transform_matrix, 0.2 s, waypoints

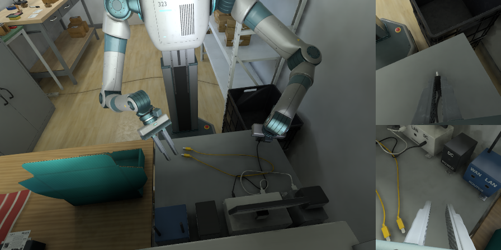R 581 -100 131, 53 37 -77, 57 -82 0, 28. L 498 336 46, -41 13 -90, 30 95 0, 11. Base. Camera 1012 -55 788, -67 5 -74, 13 99 -5
right matrix: 0.627 0.574 0.527 0.581 0.440 -0.819 0.368 -0.100 0.643 0.000 -0.766 0.131; gripper: 0.028
left matrix: -0.860 0.297 -0.414 0.498 0.268 0.955 0.128 0.336 0.433 -0.001 -0.901 0.046; gripper: 0.011
base: 0.000 0.000 0.000

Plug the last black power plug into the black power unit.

right matrix: 0.614 0.602 0.511 0.577 0.467 -0.799 0.380 -0.099 0.636 0.005 -0.771 0.128
left matrix: -0.891 0.118 -0.439 0.508 0.106 0.993 0.052 0.317 0.442 -0.001 -0.897 0.065; gripper: 0.000
